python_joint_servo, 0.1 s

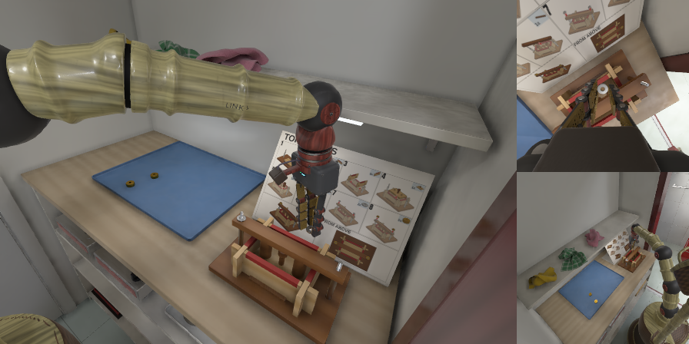R joints 25 20 17 63 -2 71 -4, 667 -303 164, 13 -9 -99, -35 -94 4, 21. Torso joints 17. Base. Camera 263 -484 554, 64 56 -52, 69 -72 6
arm.servo_j([0.436, 0.348, 0.295, 1.103, -0.028, 1.237, -0.077])
arm.gripper.move(0.021)
torso.move(0.017)
base.move(0.000, 0.000, 0.000)

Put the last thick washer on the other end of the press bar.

arm.servo_j([0.527, 0.503, 0.215, 0.941, -0.013, 1.410, -0.175])
arm.gripper.move(0.000)
